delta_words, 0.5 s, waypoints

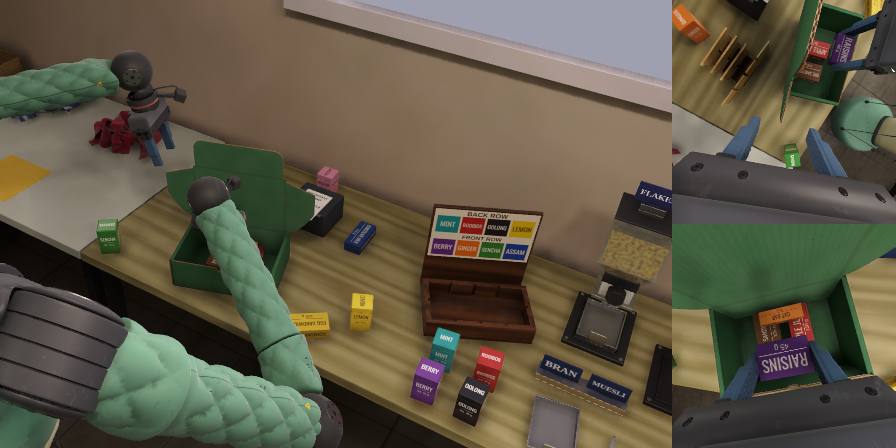R -199 1014 1174, 8 90 43, 98 0 -18, 65. L -359 874 1313, 23 97 -4, -18 0 -98, 64. Base. Camera 1143, 3 63 78, 100 -5 0

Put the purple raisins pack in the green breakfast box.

R right 5 down 28 away 20 close 3 L right 0 tipaway 0 B500500500
